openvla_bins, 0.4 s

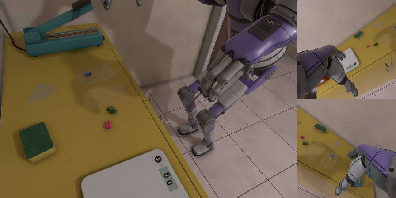R -87 -330 674, -7 70 71, -90 26 -34, 96, tips 15 -12 123, 21 106 124, 4 106 125, -13 107 122. L 164 -37 406, -7 70 71, 90 -26 35, 96, tips 15 12 123, 21 -106 124, 4 -106 125, -13 -107 122. Camera 488, 7 -70 -71

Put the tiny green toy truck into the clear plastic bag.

127 133 133 128 128 128 255 128 128 128 128 128 128 128 128 128 128 128 128 127 133 133 128 128 128 255 128 128 128 128 128 128 128 128 128 128 128 128
